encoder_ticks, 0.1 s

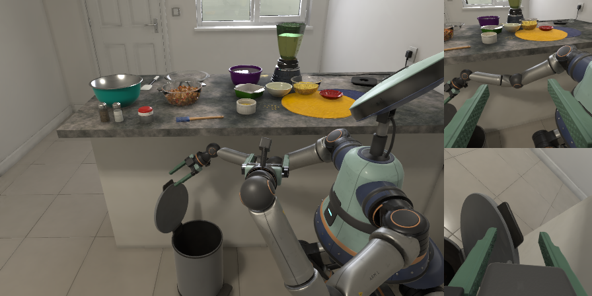R joints 49 22 0 52 37 -52 -59, 728 -385 628, 81 12 -58, 42 -79 43, 57. L joints 75 36 -24 92 -46 88 -27, 377 94 1015, -24 -94 -22, -97 23 8, 80. Torso joints 53. Camera 499 793 1434, 0 -88 -48, -100 0 -1
2608,2297,2042,2639,2471,1456,1376,57,2901,2454,1774,3090,1526,3047,1743,80,53

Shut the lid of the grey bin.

2650,2273,2031,2536,2474,1515,1340,57,2901,2454,1774,3089,1526,3047,1743,80,53
